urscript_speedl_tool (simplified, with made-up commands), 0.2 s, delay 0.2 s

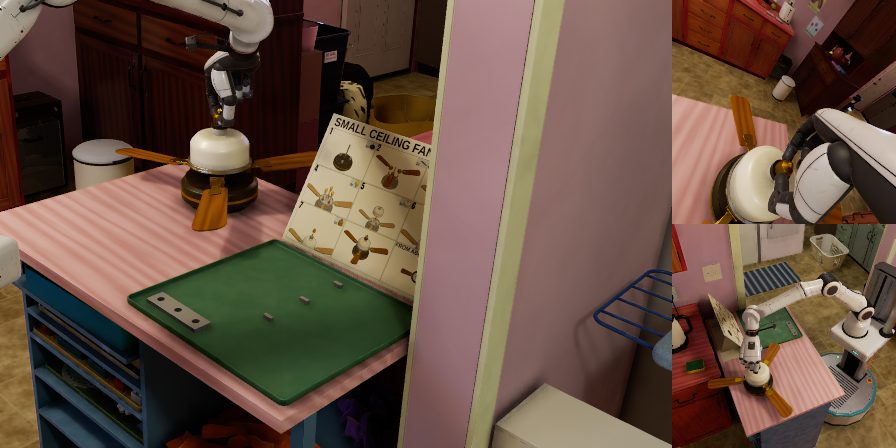R -217 580 1731, -1 100 -1, -37 1 93, 9, tips 25 44 154, 26 86 156, 9 62 98, -14 57 88, -30 57 79. Base. Camera 765, 2 42 91, 100 -6 0

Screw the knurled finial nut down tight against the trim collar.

speedl(in_tool([0.003, -0.003, 0.000, -0.02, 0.01, 1.02]), a=5)
rq_move(255)
set_thumb([-0.004, 0.008, -0.004])
set_index([-0.003, -0.009, -0.003])
set_middle([0.000, 0.000, -0.012])
set_ring([-0.004, 0.001, -0.012])
set_little([0.001, 0.001, -0.006])
set_base([0.000, 0.000, 0.00])
